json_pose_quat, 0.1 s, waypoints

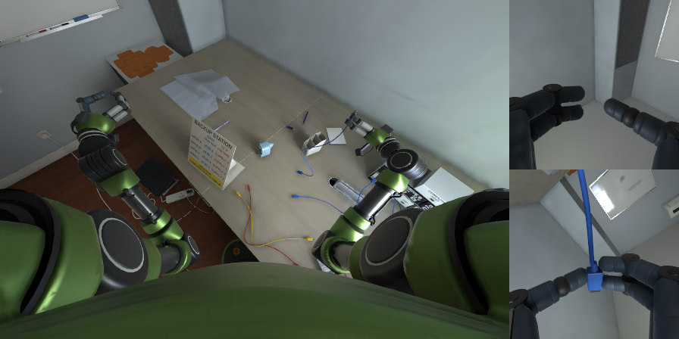R 551 -341 1206, 76 64 8, -58 62 53, 10, tips 0 -14 128, 12 13 130, -12 13 130. L 541 434 1311, 99 -9 13, 8 99 11, 20, tips 0 19 129, 12 -18 131, -12 -18 131. Base. Head 0 62. Camera 97 0 1655, 47 0 -88, 0 -100 0
{"right": {"position": [0.551, -0.341, 1.206], "rotation": [0.594, -0.048, 0.678, 0.430], "gripper": 0.010, "thumb": [0.000, -0.014, 0.128], "index": [0.012, 0.013, 0.130], "middle": [-0.012, 0.013, 0.130]}, "left": {"position": [0.541, 0.434, 1.311], "rotation": [0.751, 0.068, 0.657, 0.006], "gripper": 0.020, "thumb": [0.000, 0.019, 0.129], "index": [0.012, -0.018, 0.131], "middle": [-0.012, -0.018, 0.131]}, "base": [0.000, 0.000, 0.000], "head": [-0.001, 1.081]}

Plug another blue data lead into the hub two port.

{"right": {"position": [0.538, -0.373, 1.176], "rotation": [0.577, 0.002, 0.717, 0.390], "gripper": 0.000, "thumb": [0.000, -0.005, 0.124], "index": [0.012, 0.004, 0.125], "middle": [-0.012, 0.005, 0.126]}, "left": {"rotation": [0.754, 0.069, 0.654, 0.003], "index": [0.012, -0.017, 0.131], "middle": [-0.012, -0.019, 0.131]}, "base": [0.000, 0.000, 0.001], "head": [-0.002, 1.081]}
